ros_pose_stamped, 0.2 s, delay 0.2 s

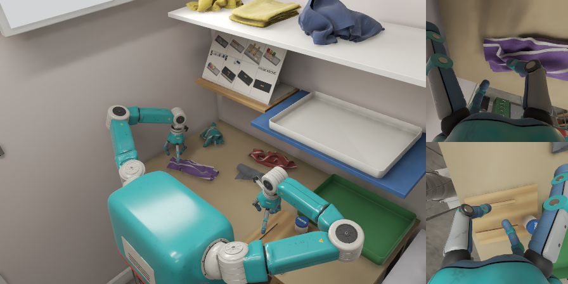R 368 -127 140, 9 26 -96, 58 -80 -16, 30, tips 0 -22 123, 96 0 108, 0 22 124, -96 0 109. L 400 503 70, -21 9 -97, 86 -45 -23, 46, tips 0 30 123, 96 0 108, 0 -29 123, -96 0 108. Base. Camera -340 -722 1153, 51 62 -59, 73 -68 -8
right_pose: {position: {x: 0.3684, y: -0.1275, z: 0.1401}, orientation: {x: -0.945, y: -0.295, z: -0.082, w: 0.113}}
right_gripper: {position: 0.0304}
right_thumb: {thumb_x: 0.0000, thumb_y: -0.0221, thumb_z: 0.1235}
right_index: {index_x: 0.0960, index_y: 0.0000, index_z: 0.1084}
right_middle: {middle_x: 0.0000, middle_y: 0.0217, middle_z: 0.1236}
right_ring: {ring_x: -0.0959, ring_y: 0.0000, ring_z: 0.1087}
left_pose: {position: {x: 0.4000, y: 0.5032, z: 0.0695}, orientation: {x: -0.849, y: -0.515, z: 0.068, w: 0.096}}
left_gripper: {position: 0.0460}
left_thumb: {thumb_x: 0.0000, thumb_y: 0.0300, thumb_z: 0.1235}
left_index: {index_x: 0.0963, index_y: 0.0000, index_z: 0.1084}
left_middle: {middle_x: 0.0000, middle_y: -0.0294, middle_z: 0.1231}
left_ring: {ring_x: -0.0962, ring_y: 0.0000, ring_z: 0.1082}
base: {forward: 0.0000, left: 0.0000, turn_left: 0.000}

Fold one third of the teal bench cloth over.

right_pose: {position: {x: 0.3686, y: -0.1275, z: 0.1400}, orientation: {x: -0.945, y: -0.295, z: -0.082, w: 0.113}}
right_gripper: {position: 0.0302}
right_thumb: {thumb_x: 0.0000, thumb_y: -0.0219, thumb_z: 0.1234}
right_index: {index_x: 0.0960, index_y: 0.0000, index_z: 0.1083}
right_middle: {middle_x: 0.0000, middle_y: 0.0221, middle_z: 0.1237}
right_ring: {ring_x: -0.0957, ring_y: 0.0000, ring_z: 0.1088}
left_pose: {position: {x: 0.4020, y: 0.5024, z: 0.0758}, orientation: {x: -0.856, y: -0.503, z: 0.067, w: 0.097}}
left_gripper: {position: 0.0462}
left_thumb: {thumb_x: 0.0000, thumb_y: 0.0309, thumb_z: 0.1233}
left_index: {index_x: 0.0958, index_y: 0.0000, index_z: 0.1089}
left_middle: {middle_x: 0.0000, middle_y: -0.0299, middle_z: 0.1232}
left_ring: {ring_x: -0.0957, ring_y: 0.0000, ring_z: 0.1087}
